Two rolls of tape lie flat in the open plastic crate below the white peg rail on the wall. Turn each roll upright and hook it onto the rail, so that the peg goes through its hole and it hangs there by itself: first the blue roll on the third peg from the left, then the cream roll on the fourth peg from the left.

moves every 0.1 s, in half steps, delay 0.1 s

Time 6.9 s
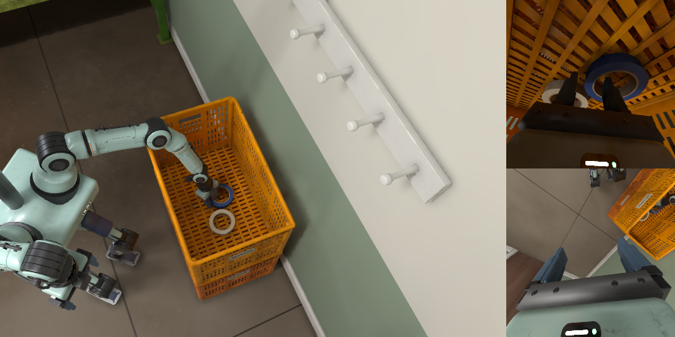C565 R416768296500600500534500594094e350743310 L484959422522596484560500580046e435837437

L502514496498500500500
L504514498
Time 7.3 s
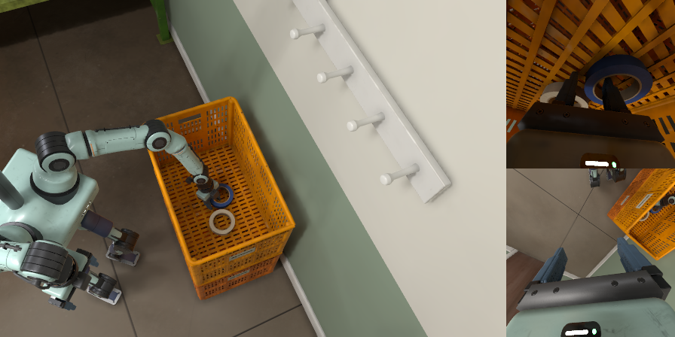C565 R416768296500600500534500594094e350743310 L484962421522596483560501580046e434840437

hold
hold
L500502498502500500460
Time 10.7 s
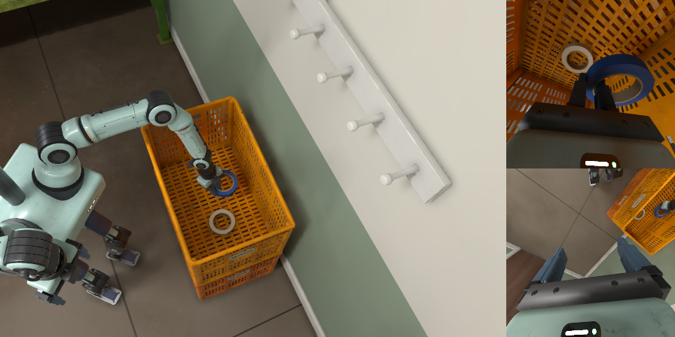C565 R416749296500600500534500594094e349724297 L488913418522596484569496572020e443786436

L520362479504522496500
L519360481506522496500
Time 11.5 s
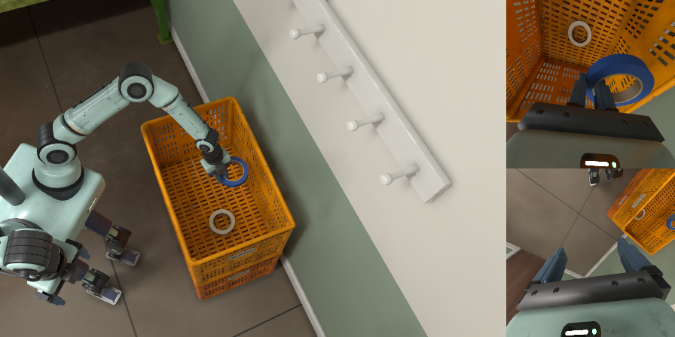C565 R416749296500600500534500594094e349724297 L495862411522596484586489549020e430754434

L523360482507522490500
L523360482507518485500
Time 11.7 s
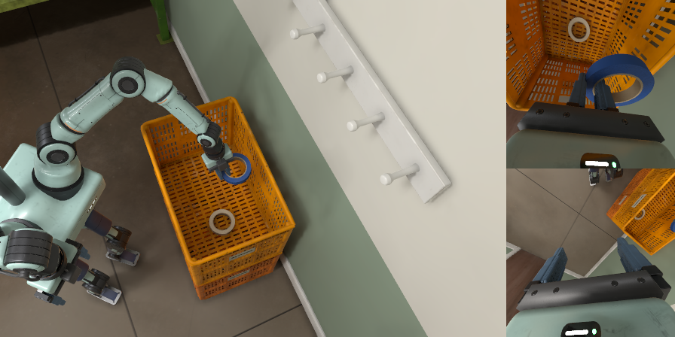C565 R416749296500600500534500594094e349724297 L497853409522596484589487545020e425749434

L525360482510516475500
L527360482511512467500
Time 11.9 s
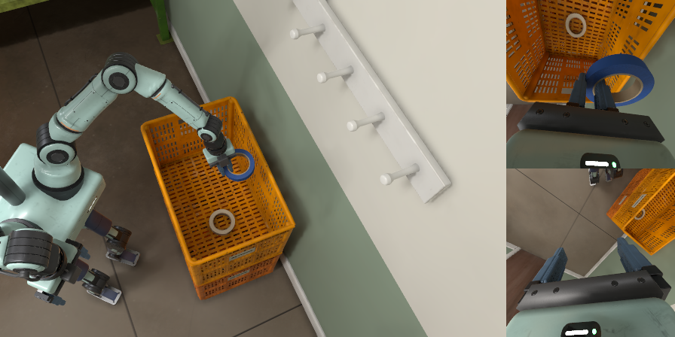C565 R416749296500600500534500594094e349724297 L499838407528595485590480538020e421743432

L531360484511506459500
L531358484509500455500
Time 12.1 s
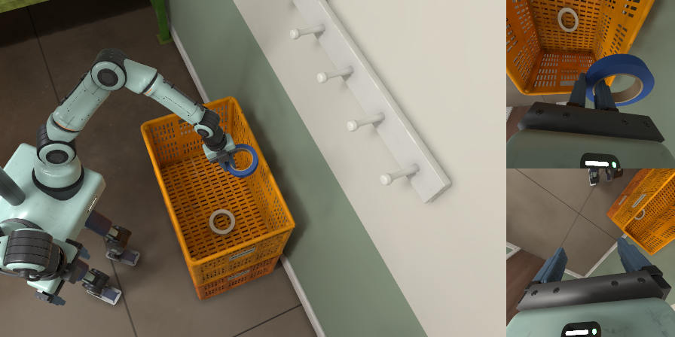C565 R416749296500600500534500594094e349724297 L501829406535593487589471535020e415738430

L531356484508496452500
L531356484506492452500
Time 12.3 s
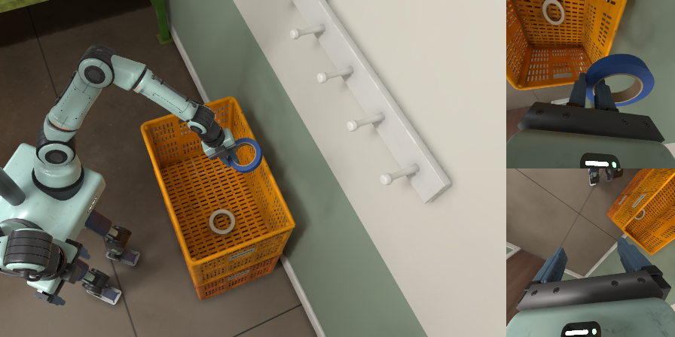C565 R416749296500600500534500594094e349724297 L504817405548587490584458534020e408733428

L531354484505492454500
L531354486505490454500
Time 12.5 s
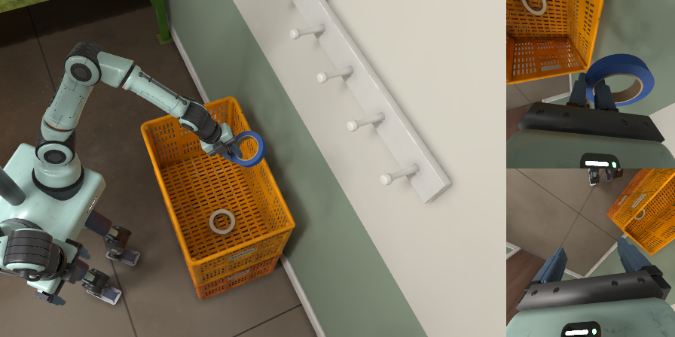C565 R416749296500600500534500594094e349724297 L507804404560580492577446535020e403730427

L531352488508490452500
L531352488506490452500
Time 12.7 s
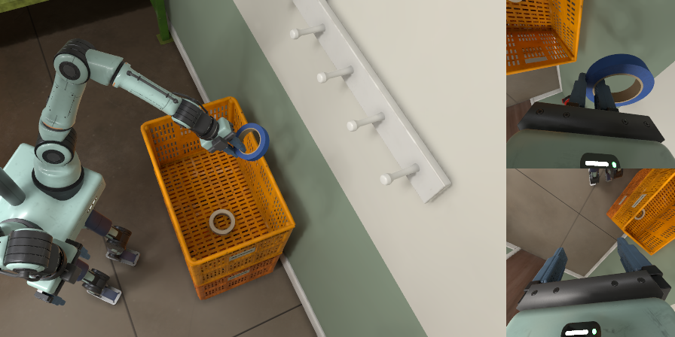C565 R416749296500600500534500594094e349724297 L510788402572569496565433536020e399727426

L531350488506490452500
L529350488506492452500
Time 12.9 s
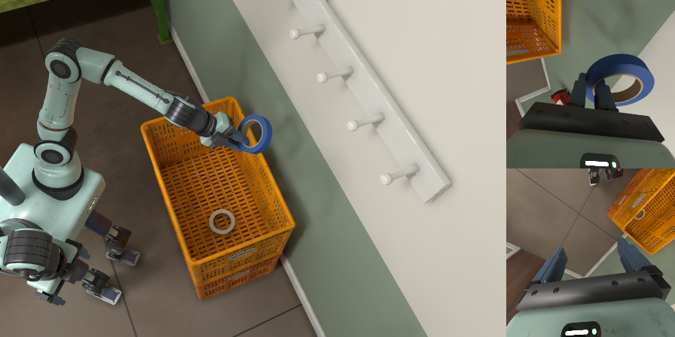C565 R416749296500600500534500594094e349724297 L512779401579561499557426537020e395726426

L529350490508490452500
L529350492508490452500
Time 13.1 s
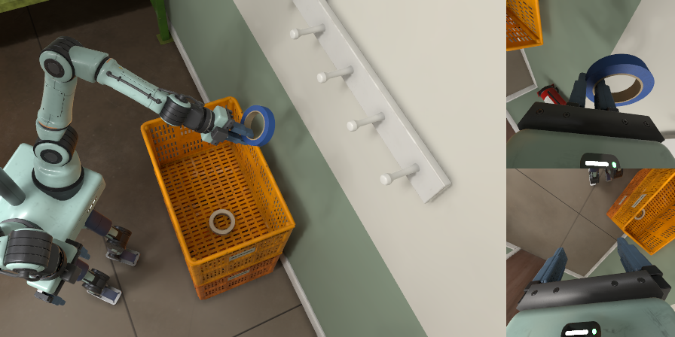C565 R416749296500600500534500594094e349724297 L514766400587549502545419537020e394725425

L529348494506490452500
L526348496506492452500
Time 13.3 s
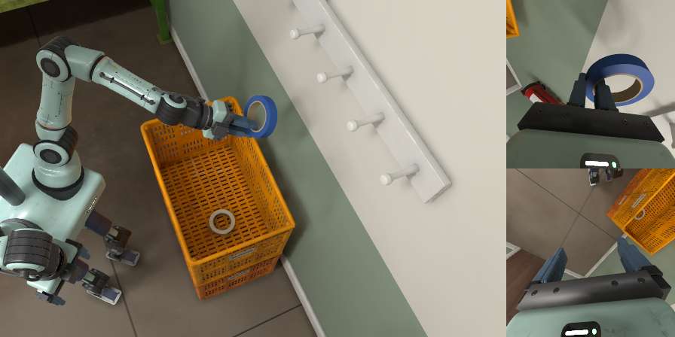C565 R416749296500600500534500594094e349724297 L517750400594533507529411536020e393725425

L526348496506492452500
L526348500507492454500
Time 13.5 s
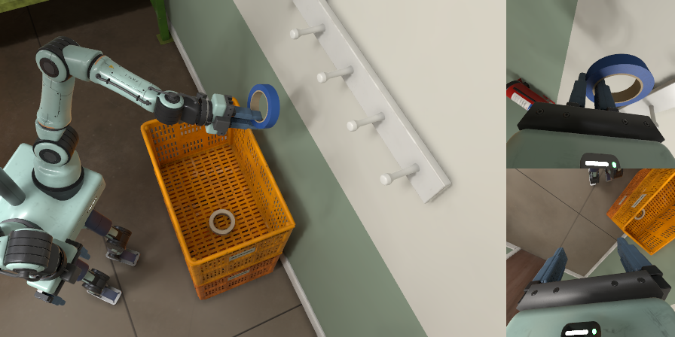C565 R416749296500600500534500594094e349724297 L519740399597523509519408535020e394725425

L526350504507490454500
L525350510507490456500
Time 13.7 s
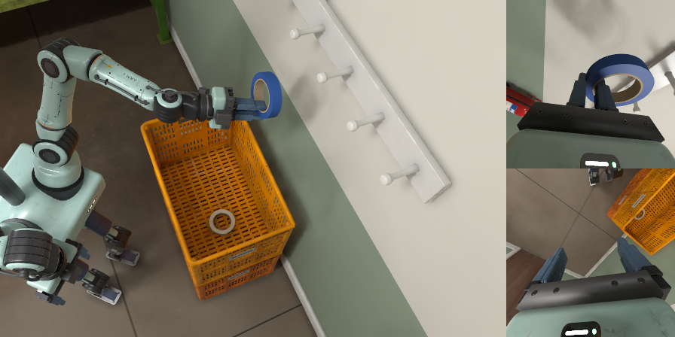C565 R416749296500600500534500594094e349724297 L521727399599510511505406534020e396726424

L525354516505492460500
L522368528504494468500
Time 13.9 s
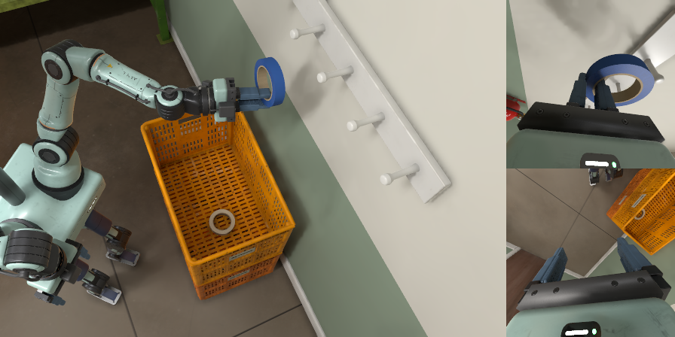C565 R416749296500600500534500594094e349724297 L524714400599497515492406532020e399727423

L519392538504496478500
L515430541
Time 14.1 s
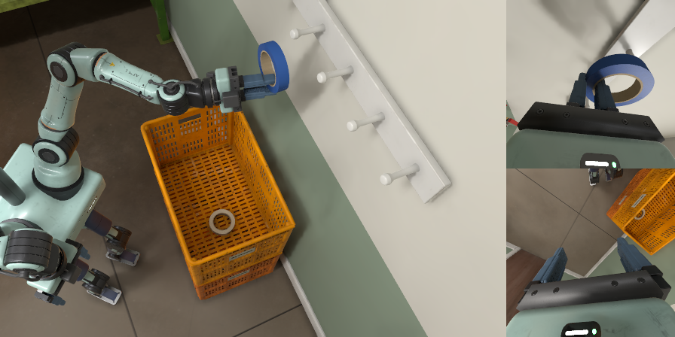C565 R416749296500600500534500594094e349724297 L526703403598488516483406531020e402728422

L511460539500500494500
L506484527
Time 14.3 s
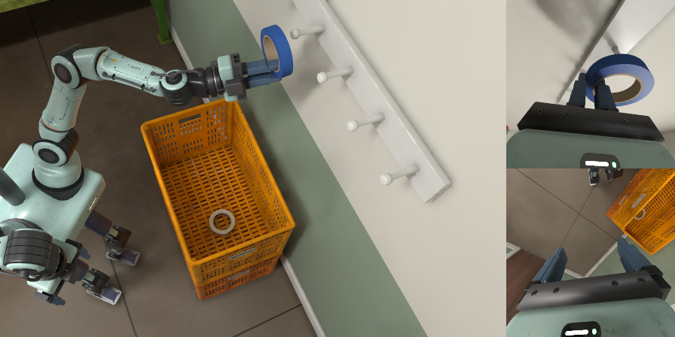C565 R416749296500600500534500594094e349724297 L527697406597485517480407530020e403728422

L503494516500500498500
hold
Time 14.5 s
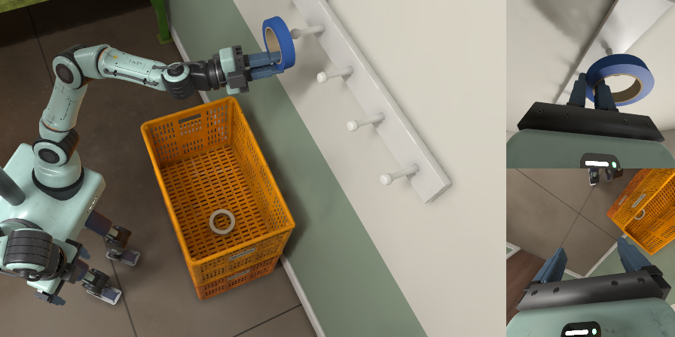C565 R416749296500600500534500594094e349724297 L527696409597484516480407530020e403728422

L500498502
hold
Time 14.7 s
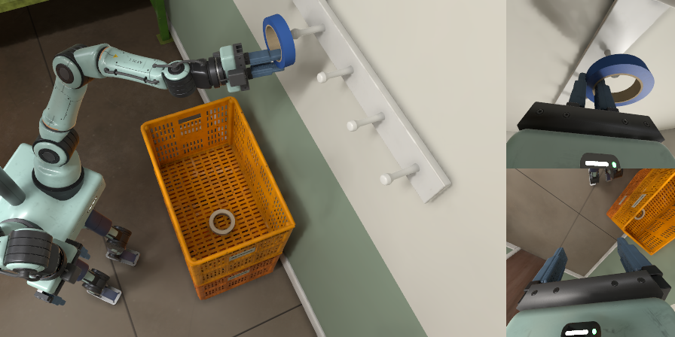C565 R416749296500600500534500594094e349724297 L527696409597484516479407530020e403728422

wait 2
L517500507
L537500517
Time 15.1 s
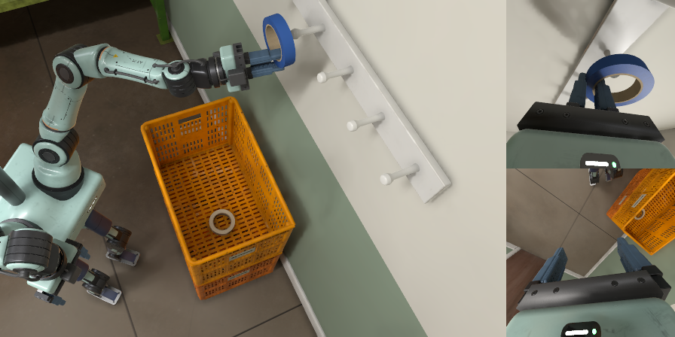C565 R416749296500600500534500594094e349724297 L527696409597484516479407530020e403728422

L556502526
L564502529
